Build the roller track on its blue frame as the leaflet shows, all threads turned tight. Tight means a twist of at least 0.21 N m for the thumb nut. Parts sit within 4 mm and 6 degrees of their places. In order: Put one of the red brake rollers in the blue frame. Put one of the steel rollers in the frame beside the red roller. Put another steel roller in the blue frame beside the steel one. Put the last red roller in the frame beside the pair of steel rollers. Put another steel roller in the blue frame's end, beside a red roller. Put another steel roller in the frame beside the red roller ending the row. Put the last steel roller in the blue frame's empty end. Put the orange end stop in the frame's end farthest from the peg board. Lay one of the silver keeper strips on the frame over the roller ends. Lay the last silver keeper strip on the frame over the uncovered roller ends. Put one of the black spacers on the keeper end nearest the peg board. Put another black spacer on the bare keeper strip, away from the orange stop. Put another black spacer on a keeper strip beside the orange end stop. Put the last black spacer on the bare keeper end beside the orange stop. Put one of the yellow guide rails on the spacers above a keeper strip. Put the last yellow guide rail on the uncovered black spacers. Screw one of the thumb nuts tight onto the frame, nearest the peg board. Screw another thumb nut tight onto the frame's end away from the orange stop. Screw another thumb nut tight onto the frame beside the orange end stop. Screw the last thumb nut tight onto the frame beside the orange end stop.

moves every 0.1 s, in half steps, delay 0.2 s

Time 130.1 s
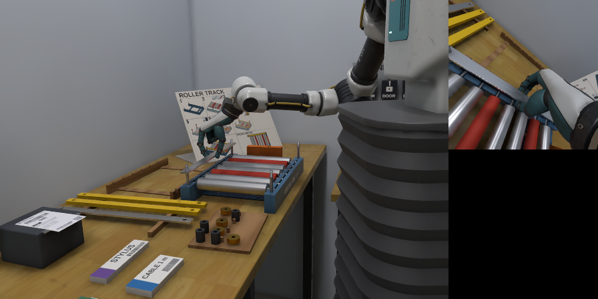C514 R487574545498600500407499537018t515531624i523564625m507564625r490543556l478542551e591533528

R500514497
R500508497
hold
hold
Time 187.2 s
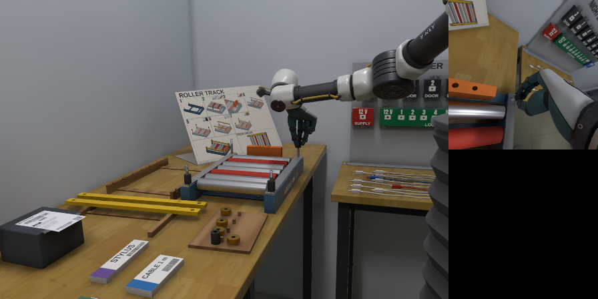C514 R558571562500600500568500574010t514534624i524560626m506558625r490543556l478542551e601515486

R500496500t504513496
R499500496i498489496
R500502494t504515495i498489496
Rt504517494i498488495m499496498
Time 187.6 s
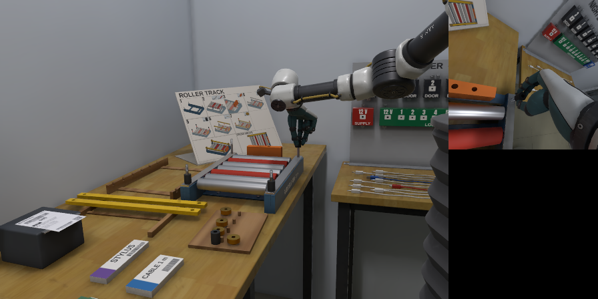C514 R558571563500600500568500574011t514533624i524560626m507558625r490543556l478542551e600515486

Rt504518494i498487495m499495498
Ri497487495
Rt504514496i497488496m500497499
R500496497t504513496i497489496
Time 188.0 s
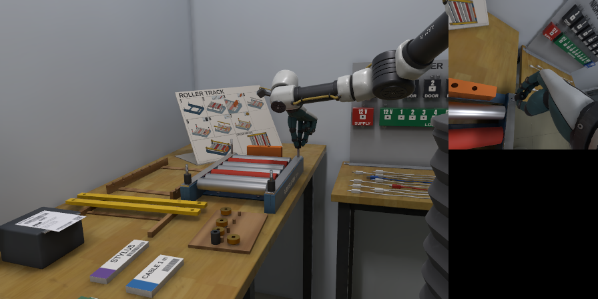C514 R558571562500600500568501574010t514533624i524560626m506558625r490543556l478542551e600515486

R500504497m500498499
R502514496
R502526496
R502532496
